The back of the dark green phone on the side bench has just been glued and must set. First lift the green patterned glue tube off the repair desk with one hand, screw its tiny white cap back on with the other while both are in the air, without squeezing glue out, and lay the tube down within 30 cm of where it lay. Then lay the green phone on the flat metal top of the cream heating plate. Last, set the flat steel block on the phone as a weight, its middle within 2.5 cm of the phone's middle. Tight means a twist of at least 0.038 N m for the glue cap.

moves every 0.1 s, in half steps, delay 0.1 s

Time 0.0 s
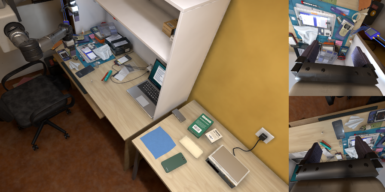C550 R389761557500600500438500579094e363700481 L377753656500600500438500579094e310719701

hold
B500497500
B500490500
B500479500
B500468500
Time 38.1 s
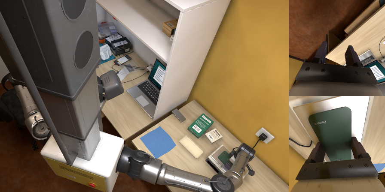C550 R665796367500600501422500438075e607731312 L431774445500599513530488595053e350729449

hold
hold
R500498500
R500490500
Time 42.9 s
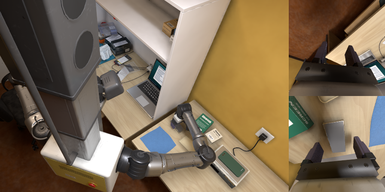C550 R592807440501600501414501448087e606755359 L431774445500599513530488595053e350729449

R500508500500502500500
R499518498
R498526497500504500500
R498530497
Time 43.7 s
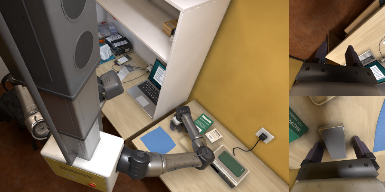C550 R591814439501600501413501450087e605758359 L431774445500599513530488595053e351729449

hold
R500500500500500500460
R500500500500500500460
R500500500500500500460
hold
R500500500500500500460
R500500500500500500460
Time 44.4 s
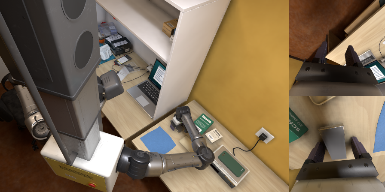C550 R591814439501600501413501450068e605758359 L431774445500599513530488595053e351729449

R500500500500500500460
R500500500498500501460
R499500498498500501490
R499500498500500500490
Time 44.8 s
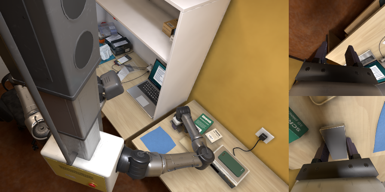C550 R592814439501600500413501450050e605758359 L431774445500599513530488595053e351729449

R500496500500500500490
R500488500
R503472498
R510450494502500499500
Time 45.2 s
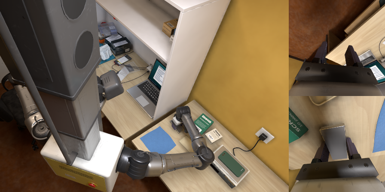C550 R591813439500600500413500450050e605757359 L431774445500599513530488595053e350729449

R523432484
R535414469
R548408455500498500500e518452449
R560412445500496500500e518448440
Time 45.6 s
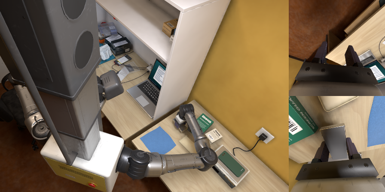C550 R596799434501600501413501450050e608750352 L431774445500599513530488595053e350729449

R570432434500496500500e514452431
R578452425500496500500
R584470419500494500500
R588484414500494500500
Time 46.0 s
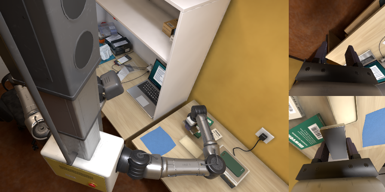C550 R611786420501600501415501447050e610741336 L431774445500599513530488595053e350729449

R592492412500496500500
R593496411500496500500
R593496411500494500500
R593496411499494498500
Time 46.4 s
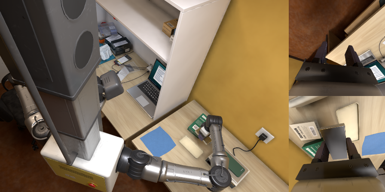C550 R630786402500600501417501444050e609734321 L431774445500599513530488595053e350729449

R593496411499494498500
R592496412500496500500
R590496413500496500500
R586500418500496500500
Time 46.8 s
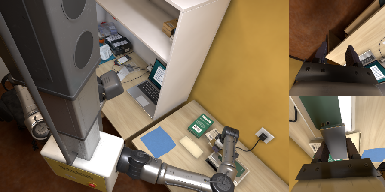C550 R649786383500600501420501441050e607729312 L431774445500599513530488595053e350729449

R573506428497496499500
R556508445499496498500
R537510464
R523508479
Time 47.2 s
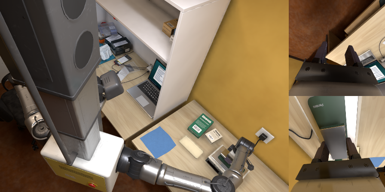C550 R662788370500600501422501438050e607729311 L431774445500599513530488595053e350729449

R513504490
hold
R501498502
hold
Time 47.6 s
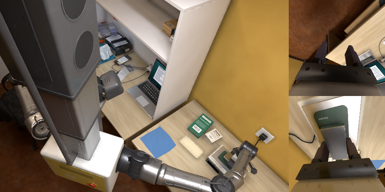C550 R664789368500600501421501438050e607729311 L431774445500599513530488595053e350729449

hold
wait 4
R503494501
hold
hold
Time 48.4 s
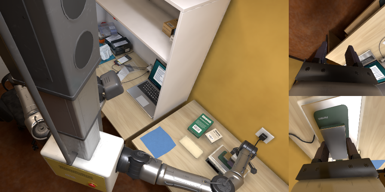C550 R664789368500600501421501438050e607729311 L431774445500599513530488595053e351729449

hold
R502502499
R503510498
R502514496
R503514498
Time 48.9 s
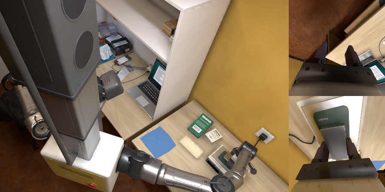C550 R665791367500600501421501438050e607729311 L431774445500599513530488595053e350729449

R503510498
R502506499
hold
hold
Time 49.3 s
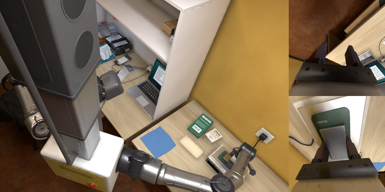C550 R665794367501600501421501438050e607730312 L431774445500599513530488595053e350729449

R503500501500500500524
hold
hold
R500500500
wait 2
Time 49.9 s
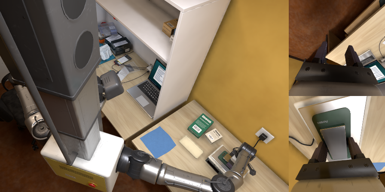C550 R665793367501600501421501438070e607730312 L431774445500599513530488595053e350729449

hold
hold
R500498500
R500490500
R499478498
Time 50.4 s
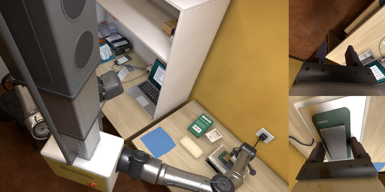C550 R665793367501600501421501438074e607730312 L431774445500599513530488595053e350729449

R495460491
R488444484
R483436475e488480465
R481438472
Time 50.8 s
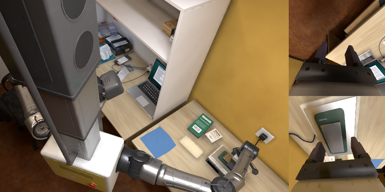C550 R663783364501600501422501438074e605726307 L431774445500599513530488595053e350729449

R482450474
R485466479
R490482487
hold
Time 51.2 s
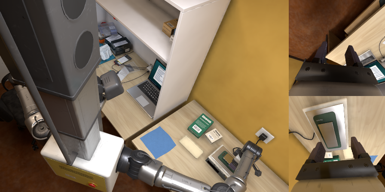C550 R660775360501600501421501438074e603723301 L431774445500599513530488595053e351729449

hold
hold
hold
hold
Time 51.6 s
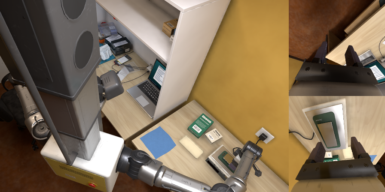C550 R660775360501600501422501438074e603723301 L431774445500599513530488595053e350729449

hold
hold
hold
hold
